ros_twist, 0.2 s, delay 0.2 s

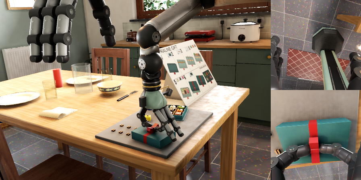R 500 -182 44, 0 1 -100, -96 28 0, 12, tips 0 -18 128, 23 93 137, 0 12 130, -23 96 134. L 424 238 388, 0 0 -100, 0 -100 0, 126, tips 0 76 145, 23 -74 147, 0 -74 147, -23 -74 147. Base. Camera 172 562 424, 44 -85 -28, -89 -44 -7

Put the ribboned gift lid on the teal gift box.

right_twist: {linear: {x: 0.000, y: -0.001, z: 0.010}, angular: {x: 0.00, y: 0.00, z: 0.00}}
right_gripper: {position: 0.000}
right_thumb: {thumb_x: 0.000, thumb_y: 0.000, thumb_z: 0.000}
right_index: {index_x: 0.000, index_y: 0.000, index_z: 0.000}
right_middle: {middle_x: 0.000, middle_y: 0.000, middle_z: 0.000}
right_ring: {ring_x: 0.000, ring_y: -0.007, ring_z: 0.006}
left_twist: {linear: {x: 0.000, y: 0.000, z: 0.000}, angular: {x: 0.00, y: 0.00, z: 0.00}}
left_gripper: {position: 0.126}
left_thumb: {thumb_x: 0.000, thumb_y: 0.000, thumb_z: 0.000}
left_index: {index_x: 0.000, index_y: 0.000, index_z: 0.000}
left_middle: {middle_x: 0.000, middle_y: 0.000, middle_z: 0.000}
left_ring: {ring_x: 0.000, ring_y: 0.000, ring_z: 0.000}
cmd_vel: {linear: {x: 0.000, y: 0.000}, angular: {z: 0.00}}
